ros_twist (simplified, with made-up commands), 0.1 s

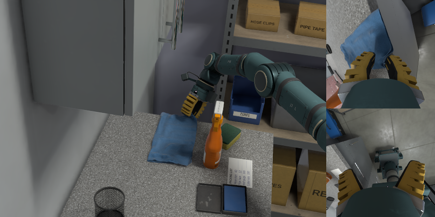R 459 75 248, 0 0 -100, 0 -100 0, 87. L 475 677 27, -52 28 -81, 72 -38 -59, 27. Camera -905 384 1058, 78 22 -59, 31 -95 5

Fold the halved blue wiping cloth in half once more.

right_twist: {linear: {x: 0.000, y: 0.000, z: 0.000}, angular: {x: 0.00, y: 0.00, z: 0.00}}
right_gripper: {position: 0.087}
left_twist: {linear: {x: -0.007, y: -0.010, z: -0.004}, angular: {x: 0.00, y: 0.00, z: 0.00}}
left_gripper: {position: 0.024}
